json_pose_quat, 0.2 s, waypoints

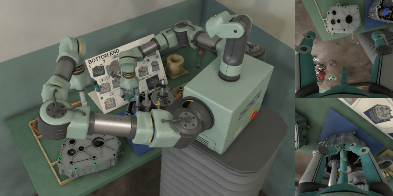R 523 -57 139, 0 0 -100, -27 -96 0, 4, tips 0 -9 146, 7 6 146, -11 4 146. L 465 261 402, 0 0 -100, 0 -100 0, 142, tips 0 82 147, 71 -41 147, -71 -41 147. Base. Camera -295 785 1295, 46 -54 -70, -76 -65 0
{"right": {"position": [0.523, -0.057, 0.139], "rotation": [0.001, 0.991, -0.136, 0.000], "gripper": 0.004, "thumb": [0.000, -0.009, 0.146], "index": [0.007, 0.006, 0.146], "middle": [-0.011, 0.004, 0.146]}, "left": {"position": [0.465, 0.261, 0.402], "rotation": [0.001, 1.000, 0.000, 0.001], "gripper": 0.142, "thumb": [0.000, 0.082, 0.147], "index": [0.071, -0.041, 0.147], "middle": [-0.071, -0.041, 0.147]}, "base": [0.000, 0.000, 0.000]}

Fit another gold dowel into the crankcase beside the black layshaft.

{"right": {"position": [0.523, -0.058, 0.134], "gripper": 0.000, "thumb": [-0.002, -0.001, 0.142], "index": [-0.004, -0.002, 0.139], "middle": [0.006, 0.000, 0.137]}}
